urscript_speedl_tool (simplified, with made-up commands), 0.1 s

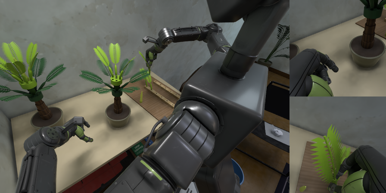R 62 428 786, -7 99 -14, -37 11 92, 1, tips 16 34 124, 17 56 125, 7 45 63, -10 42 56, -22 42 51. L -196 537 352, 45 87 22, 42 1 -91, 40, tips 15 -9 124, 15 -85 125, 7 -43 74, -10 -40 66, -21 -39 59. Base. Camera 745, 6 66 75, 100 -9 0

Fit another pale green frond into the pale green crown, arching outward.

right: speedl(in_tool([0.143, -0.060, -0.152, 0.10, -0.06, -1.02]), a=5)
right: rq_move(255)
right: set_thumb([0.000, 0.000, 0.000])
right: set_index([0.000, 0.000, 0.000])
right: set_middle([0.000, 0.000, 0.000])
right: set_ring([0.000, 0.000, 0.000])
right: set_little([0.000, 0.000, 0.000])
left: speedl(in_tool([0.000, 0.000, 0.000, 0.00, 0.00, 0.00]), a=5)
left: rq_move(148)
left: set_thumb([0.000, 0.000, 0.000])
left: set_index([0.000, 0.000, 0.000])
left: set_middle([0.000, 0.000, 0.000])
left: set_ring([0.000, 0.000, 0.000])
left: set_little([0.000, 0.000, 0.000])
set_base([0.000, 0.000, 0.00])
